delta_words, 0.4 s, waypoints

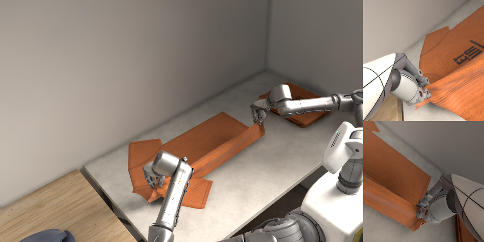R 283 1093 1418, -1 100 1, -62 -1 79, 0, tips 17 41 135, 26 54 136, 6 56 136, -11 51 132. L -189 1092 1046, -1 100 1, 62 1 -78, 0, tips 17 -39 135, 26 -54 136, 6 -55 136, -11 -52 132. Base. Camera 1195, -5 60 80, 100 8 0

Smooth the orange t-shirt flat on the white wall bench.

R left 9 up 16 away 12 tipnear 1t506542477i492476488m499487493r500501500 L left 10 up 17 away 12 open 1t506459478i493525487m500514493r500500500 B500500500
